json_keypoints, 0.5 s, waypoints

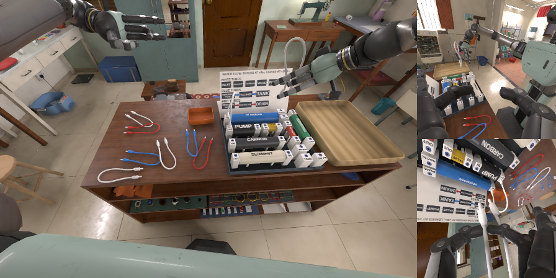R 664 -237 1172, 42 54 -73, -71 70 11, 2, tips 0 -12 130, 23 86 141, 0 8 131, -23 86 141. L 600 234 1313, -32 -93 -17, -95 32 1, 43, tips 0 31 129, 23 -102 129, 0 -29 131, -23 -102 129. Base. Head 6 50. Camera 132 7 1473, 63 6 -77, 10 -100 0
{"right": {"points": [613.0, -302.0, 1259.3, 671.5, -244.6, 1170.9, 655.9, -229.4, 1173.2], "thumb": [0.0, -12.1, 129.8], "index": [23.0, 86.1, 140.7], "middle": [0.0, 7.5, 131.4], "ring": [-23.0, 86.0, 140.9]}, "left": {"points": [638.2, 345.9, 1333.5, 570.3, 244.1, 1312.8, 629.8, 224.0, 1312.2], "thumb": [0.0, 31.1, 129.0], "index": [23.0, -102.4, 129.1], "middle": [0.0, -29.4, 130.8], "ring": [-23.0, -102.4, 129.1]}, "base": [0.0, 0.0, 0.000], "head": [0.097, 0.881]}

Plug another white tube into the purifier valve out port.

{"right": {"points": [644.7, -402.4, 1248.8, 706.4, -345.3, 1162.7, 692.1, -331.2, 1164.1], "thumb": [0.0, -7.7, 126.9], "middle": [0.0, -0.2, 127.5], "ring": [-23.0, 86.1, 140.8]}, "left": {"points": [638.1, 345.9, 1333.3, 570.2, 244.1, 1312.7, 629.8, 224.0, 1312.1], "thumb": [0.0, 31.7, 129.3], "index": [23.0, -101.9, 129.8], "middle": [0.0, -30.1, 130.8], "ring": [-23.0, -102.5, 129.0]}}
